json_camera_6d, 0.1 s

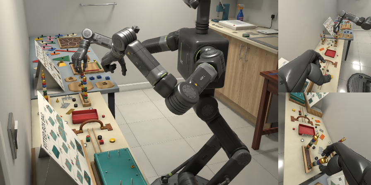R -352 -137 1880, -1 91 40, -43 36 -83, 28, tips 15 26 125, 24 68 126, 7 69 125, -10 41 66, -21 39 59. L -92 -90 1312, 22 71 66, 84 20 -50, 29, tips 15 -16 124, 15 -78 125, 6 -44 74, -10 -41 66, -22 -39 59. Base. Camera 826, 1 -91 -41
{"right": {"position": [-0.352, -0.137, 1.880], "rotation": [0.905, 0.178, -0.388, -0.426, 0.362, -0.829], "gripper": 0.028, "thumb": [0.015, 0.026, 0.125], "index": [0.024, 0.068, 0.126], "middle": [0.007, 0.069, 0.125], "ring": [-0.010, 0.041, 0.066], "little": [-0.021, 0.039, 0.059]}, "left": {"position": [-0.092, -0.090, 1.312], "rotation": [0.489, -0.671, 0.558, 0.844, 0.203, -0.497], "gripper": 0.029, "thumb": [0.015, -0.016, 0.124], "index": [0.015, -0.078, 0.125], "middle": [0.006, -0.044, 0.074], "ring": [-0.010, -0.041, 0.066], "little": [-0.022, -0.039, 0.059]}, "base": [0.000, 0.000, 0.000]}

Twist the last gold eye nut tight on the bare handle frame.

{"right": {"position": [-0.352, -0.137, 1.880], "rotation": [0.901, 0.180, -0.395, -0.434, 0.361, -0.825], "gripper": 0.018, "thumb": [0.015, 0.032, 0.125], "index": [0.024, 0.062, 0.126], "middle": [0.007, 0.064, 0.125], "ring": [-0.010, 0.041, 0.066], "little": [-0.021, 0.039, 0.058]}, "left": {"position": [-0.092, -0.090, 1.313], "rotation": [0.489, -0.671, 0.557, 0.844, 0.202, -0.497], "gripper": 0.030, "thumb": [0.015, -0.016, 0.124], "index": [0.015, -0.077, 0.125], "middle": [0.006, -0.043, 0.074], "ring": [-0.010, -0.041, 0.065], "little": [-0.021, -0.039, 0.059]}, "base": [0.000, 0.000, 0.000]}
